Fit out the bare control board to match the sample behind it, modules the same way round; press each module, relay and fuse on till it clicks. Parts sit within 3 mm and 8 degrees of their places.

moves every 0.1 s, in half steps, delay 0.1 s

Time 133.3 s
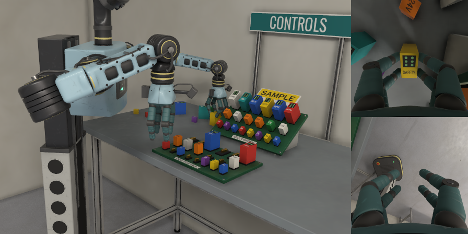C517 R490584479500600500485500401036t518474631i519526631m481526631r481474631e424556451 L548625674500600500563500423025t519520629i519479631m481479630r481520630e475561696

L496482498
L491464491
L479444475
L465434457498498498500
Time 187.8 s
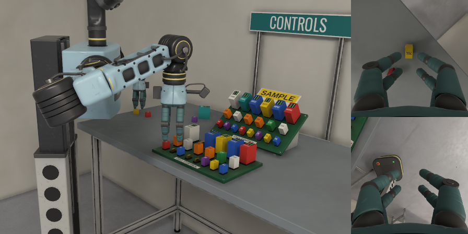C517 R498584478500600500496500400036t518474631i519526631m481526631r481474631e436556443 L452627712500600500508500600029t519522631i519477631m481478631r481522631e384569678

hold
hold
L500500498
hold
L500502498
L500500498
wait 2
L502516498
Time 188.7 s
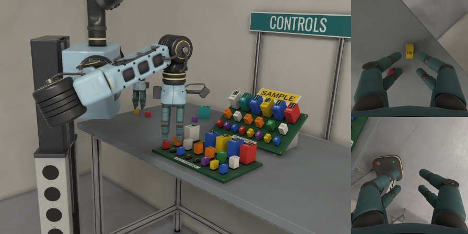C517 R498584478500600500496500400036t518474631i519526631m481526631r481474631e436556443 L452628712500600500508500600029t519522631i519477631m481478631r481522631e384569678

L504530497500502498500
L502536496
L500528498t500494500i500506500m500506500r500494500
L500518500t500495499i500504499m500504499r500496499
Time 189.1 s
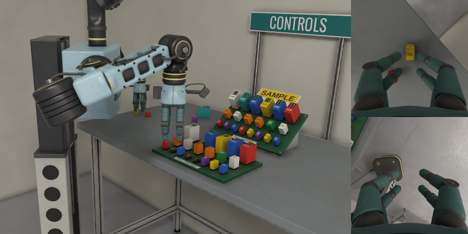C517 R498584478500600500496500400036t518474631i519526631m481526631r481474631e436556443 L453633711500600500509500600027t519521631i519478631m481478631r481522631e385569678

Lt500489496i500517494m500517494r500484494
Lt500495500i500505500m500505500r500496500
Lr500498501
Lt500504502i500495502m500499503r500501503
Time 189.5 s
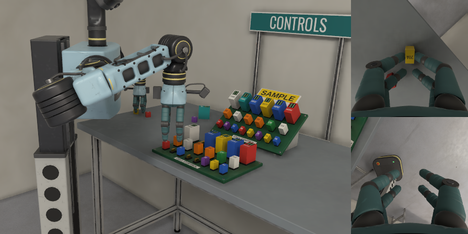C517 R498584478500600500496500400036t518474631i519526631m481526631r481474631e436556443 L453634711500600500509500600014t519515631i519485630m481487630r481514630e385569678

Lm500502501r500498501
Lt500503500r500497501
Lt500487496i500517494m500514494r500487495
Lt500494500i500505500m500501500r500498500
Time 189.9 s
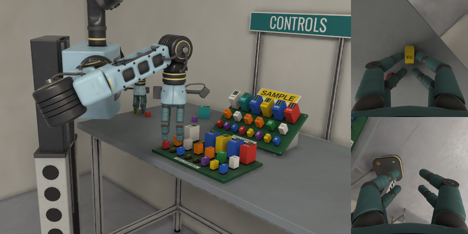C517 R498584478500600500496500400036t518474631i519526631m481526631r481474631e436556443 L453634711500600500509500600020t519518631i519482631m481489631r481512631e385569678

Lt500496500i500504500
Lt500493497i500512495m500508496r500491496
Lt500484491i500527485m500523486r500476486
L500496500t500479488i500533479m500530480r500470480
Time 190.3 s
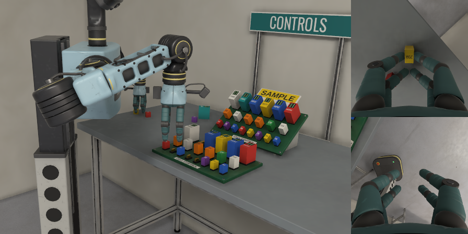C517 R498584478500600500496500400036t518474631i519526631m481526631r481474631e436556443 L453634711500600500509500600011t519513631i519486631m481494629r481506629e385569678

L500480498e500504498
L505462493t500479488i500534478m500529479r500471479e498502498
L526448471500504500500t500478488e507498507
L549444446500510500500m500529479e520496519
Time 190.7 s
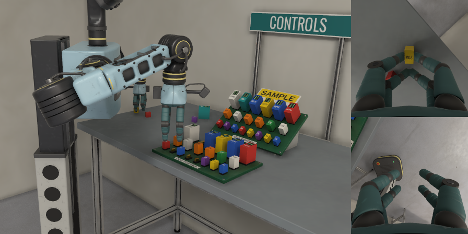C517 R498584478500600500496500400036t518474631i519526631m481526631r481474631e436556443 L454629710501600500509500600009t519512629i519487630m481495628r481505629e385569678

L577448417500524500500e540492535
L596456397500536500500e556492548
L606464384500550502500e577488560
L606468379498560502500e597484565
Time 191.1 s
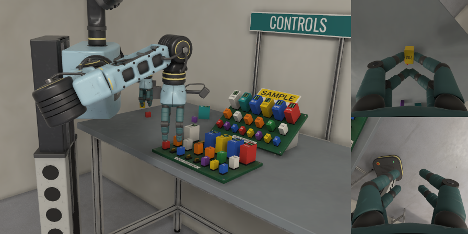C517 R498584478500600500496500400036t518474631i519526631m481526631r481474631e436556443 L467621696500600501524499597009t519512629i519487630m481495628r481505629e393568685

L603472374498564500500e613476563
L599474370498566500500e626472558
L594476363498568500500
L591476360498568500500
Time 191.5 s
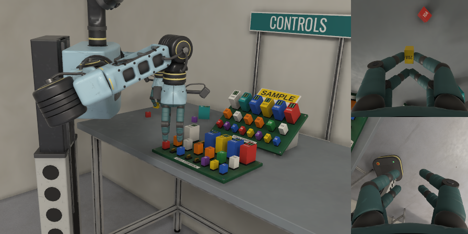C517 R498584478500600500496500400036t518474631i519526631m481526631r481474631e436556443 L486616672499600501562500579009t519512629i519487630m481495628r481505629e414563696

L583478357496568498500
L577478355496566499500t500479489i500535477
L572480350496566499500
L566482347496566499500e668444463
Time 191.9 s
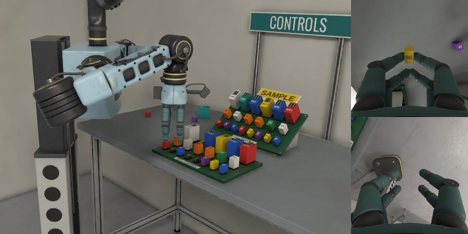C517 R498584478500600500496500400036t518474631i519526631m481526631r481474631e436556443 L498612650499600501585500553009t519512629i519487630m481495628r481505629e443553697

L559484342496568498500e663446440
L553486341496568498500
L547486339496568498500
L541488338496566499500
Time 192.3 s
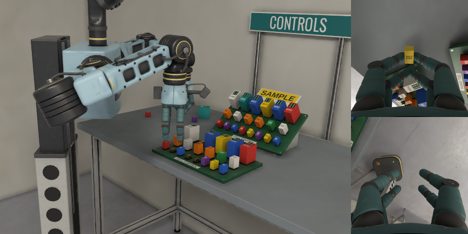C517 R498584478500600500496500400036t518474631i519526631m481526631r481474631e436556443 L509610624499600501599500516009t519512629i519487630m481495628r481505629e471545685

L533490335496566499500
L527492334496566499500
L519494333496568498500e590492364
L513496334496568498500
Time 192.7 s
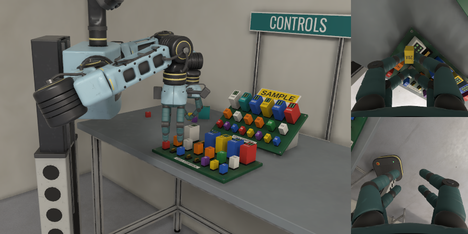C517 R498584478500600500496500400036t518474631i519526631m481526631r481474631e436556443 L515608595499600501597501477009t519512629i519487630m481495628r481505629e490543663

L507498334496566498500
L503504335496562498500
L500520343496554498500
L500542361496544498500
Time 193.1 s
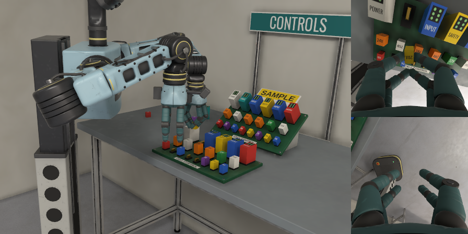C517 R498584478500600500496500400036t518474631i519526631m481526631r481474631e436556443 L516608567499600501581501442009t519512629i519487630m481495628r481505629e499544637

L497566397496530498500
L498578433496518498500
L498572467
L500556488
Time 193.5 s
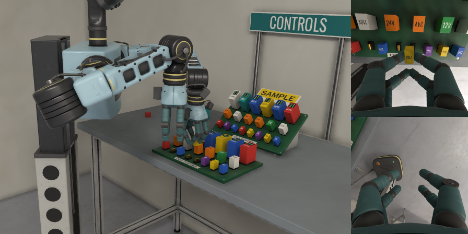C517 R498584478500600500496500400036t518474631i519526631m481526631r481474631e436556443 L516621549499600500570501428009t519512629i519487630m481495628r481505629e500551623

L498534498
L498516500
hold
hold
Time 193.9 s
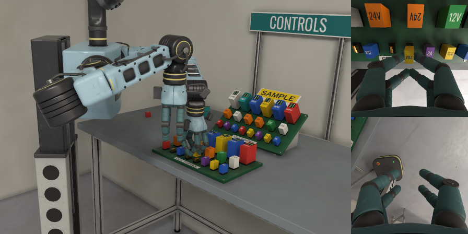C517 R498584478500600500496500400036t518474631i519526631m481526631r481474631e436556443 L516625548500600500570500428009t519512629i519487630m481495628r481505629e500554622

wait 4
L498498504
hold
Li500535476
hold
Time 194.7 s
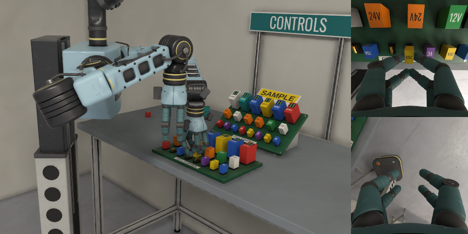C517 R498584478500600500496500400036t518474631i519526631m481526631r481474631e436556443 L516625549500600499570500428009t519512629i519487630m481495628r481505629e500553622

hold
L498502502504502502500
L498506500509502505500
L498508500
L496508499
L496512501
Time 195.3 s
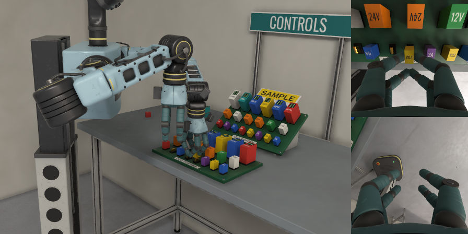C517 R498584478500600500496500400036t518474631i519526631m481526631r481474631e436556443 L516626548497600504569504428009t519512629i519487630m481495628r481505629e499554619

L498518504
L498526504
L498528502
L498526502
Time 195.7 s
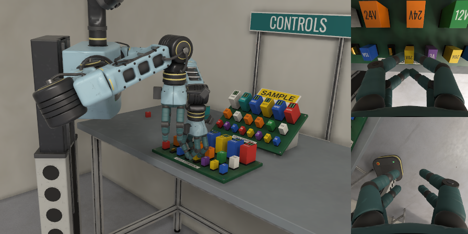C517 R498584478500600500496500400036t518474631i519526631m481526631r481474631e436555443 L516629548498600504569504428009t519512629i519487630m481495628r481505629e499556619

L498520504
hold
Lt500480490
hold
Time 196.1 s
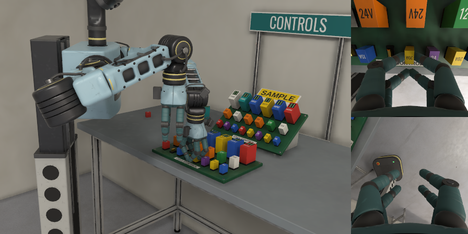C517 R498584478500600500496500400036t518474631i519526631m481526631r481474631e436555443 L516630548498600504569504428010t519513629i519487630m481495628r481505629e499556618

Lt500484493i500527484m500523485r500477485
L498506502t500494498i500510496m500508496r500492496
L498502502t500501500i500499500m500499500r500501500
L498500502t500503500i500497500m500497500r500503500
L498496504t500503500m500497500r500503500
L498480502
L498458504i500499500
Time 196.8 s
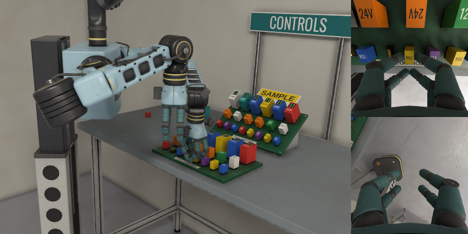C517 R498584478500600500496500400036t518474631i519526631m481526631r481474631e436556443 L516630549498600504569504428015t519515629i519484630m481492629r481508629e499556619

L500434518500502500500i500501500
L501418540500504500500t500505501i500495501m500490501r500510501
L508424582500510500500t500512501i500487501m500481502r500519502
L511438618500514500500t500512501i500487501m500481502r500519502
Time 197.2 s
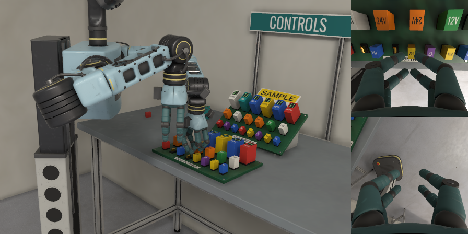C517 R498584478500600500496500400036t518474631i519526631m481526631r481474631e436556443 L516619552498600503568504427020t519519630i519482630m481487629r481513630e500549626

L515462647500522502500t500509501i500490501m500486501
L516478661500526502500r500507500
L517488668500528502500i500497500e460490638
L517492668500528502500t500501500m500498500r500502500e446490634
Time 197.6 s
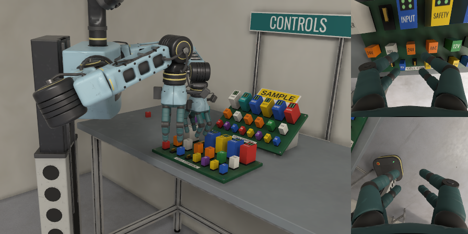C517 R498584478500600500496500400036t518474631i519526631m481526631r481474631e435556443 L519612576499600502558503419043t519529631i519471631m481471631r481529631e496546651

L515492667500530502500
L515494667500530502500
L515494667500530502500
L517496668502530500500
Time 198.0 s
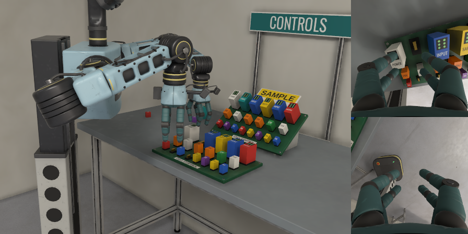C517 R498584478500600500496500400036t518474631i519526631m481526631r481474631e435556443 L523611605499600501543502410045t519530631i519470631m481470631r481530631e484546672

L517496668502530500500
L517498668500530500500
L517498669500528500500
L517498669500528500500e427510547
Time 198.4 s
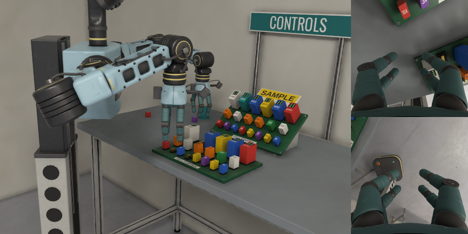C517 R498584478500600500496500400036t518474631i519526631m481526631r481474631e435556443 L527610633499600501527501404045t519530631i519470631m481470631r481530631e470549686

L517498669502530500500e437506536
L517498668502530500500
L515500667502530500500
L515500667500528500500
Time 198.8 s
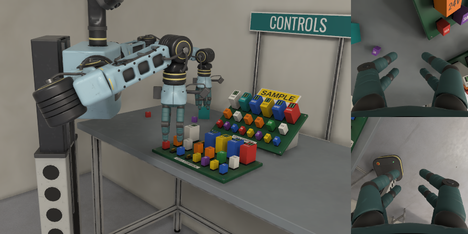C517 R498584478500600500496500400036t518474631i519526631m481526631r481474631e435556443 L530610661499600500510500400045t519530631i519470631m481470631r481530631e460550692

L515504665500526498500
L514510657500522498500
L513524635502516498500
L509536606504510499500
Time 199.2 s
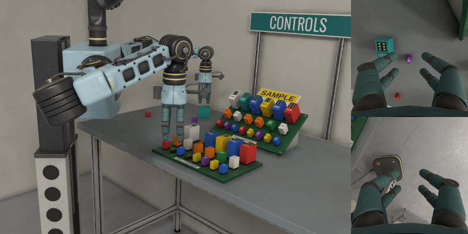C517 R498584478500600500496500400036t518474631i519526631m481526631r481474631e435556443 L534611689499600499495499400045t519530631i519470631m481470631r481530631e458552693

L505542567504506499500
L501540536
L500528514
hold
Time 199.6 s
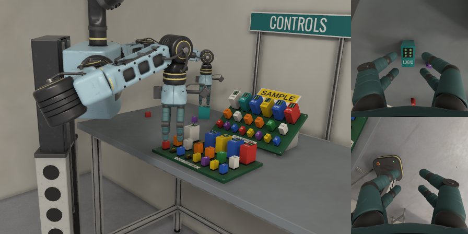C517 R498584478500600500496500400036t518474631i519526631m481526631r481474631e435556443 L535618700500600500491500400045t519530631i519470631m481470631r481530631e460554692

hold
hold
hold
hold
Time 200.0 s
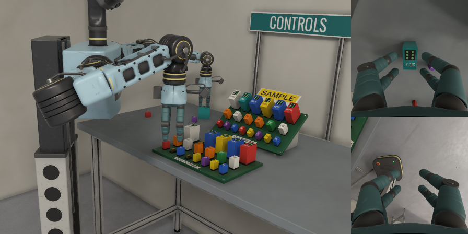C517 R498584478500600500496500400036t518474631i519526631m481526631r481474631e435556443 L535619700500600500491500400045t519530631i519470631m481470631r481530631e460554692

hold
hold
L496498498
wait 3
L500516500
L500532500
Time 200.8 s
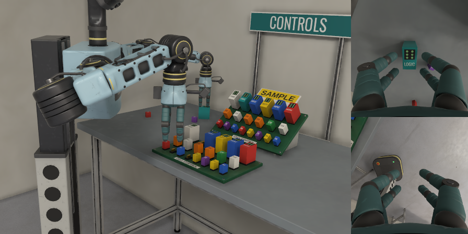C517 R498584478500600500496500400036t518474631i519526631m481526631r481474631e435556443 L535620700500600500491500400045t519530631i519470631m481470631r481530631e459555692

L500536500
Re502502500 L498528500498500500500t500494500i500506500m500506500r500494500e508502497
L498518500t500488500i500512500m500512500r500488500
Lt500488500i500512500r500488500
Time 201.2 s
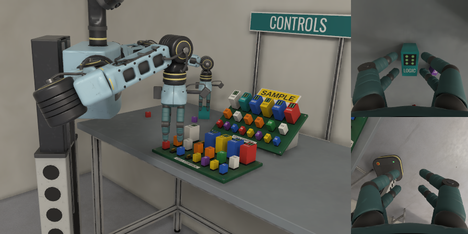C517 R498584478500600500496500400036t518474631i519526631m481526631r481474631e436556443 L535625700500600499491499400031t519523631i519476631m481476631r481523631e461555691

Lt500497499i500505499m500505499r500495499
Lt500487495i500521492m500521492r500479492
L498502500t500474487i500540477m500539478r500461477
Lt500467481i500548466m500547466r500453465
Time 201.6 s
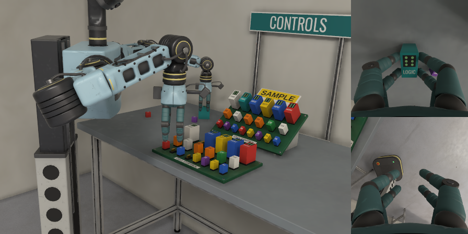C517 R498584478500600500496500400036t518474631i519526631m481526631r481474631e436556443 L535625700500600499491499400026t519521630i519479630m481479630r481521631e461555691

hold
L498496500r500454466
L498482500r500455467
L499464494t500470483i500547466
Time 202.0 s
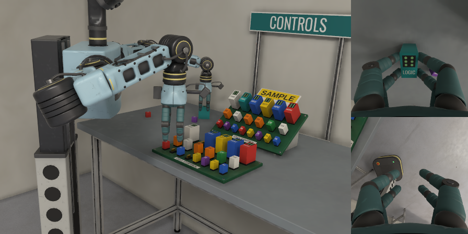C517 R498584478500600500496500400036t518474631i519526631m481526631r481474631e436556443 L535625700500600499491499400025t519519629i519479630m481479630r481520630e461555691

L502446470500496500500
L506434440500492500500
L509432402500482500500
L512434375500474500500
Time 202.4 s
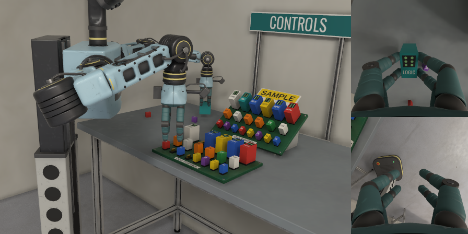C517 R498584478500600500496500400036t518474631i519526631m481526631r481474631e436556443 L536615692500600500496500400025t519519629i519479630m481479630r481520630e460553692

L512442358500468500500
L511450350500466500500e539474479
L507456350500464500500
L501462353500464500500
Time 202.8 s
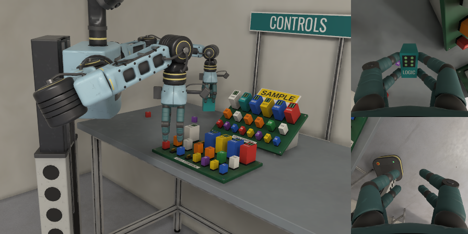C517 R498584478500600500496500400036t518474631i519526631m481526631r481474631e436556443 L538606667500600501515501401025t519519629i519479630m481479630r481520630e465549689

L496468358498466502500
L491472364498468500500
L487478365498468500500
L481480363498468500500e548480460
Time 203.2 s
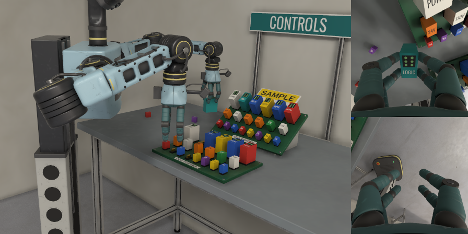C517 R498584478500600500496500400036t518474631i519526631m481526631r481474631e436556443 L537601640500600501537501407025t519519629i519479630m481479630r481520630e472546684

L476484358498466500500e551476452
L468488353498464500500e554474444
L463496348498464500500
L459506352498464500500
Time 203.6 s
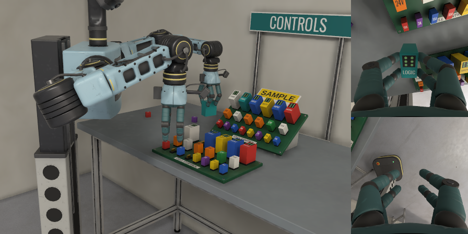C517 R498584478500600500496500400036t518474631i519526631m481526631r481474631e436556443 L533599618501600501553500415025t519519629i519479630m481479630r481520630e481542675

L461528366498468500500
L464550387498474500500
L474568420498482500500
L482576451498488500500
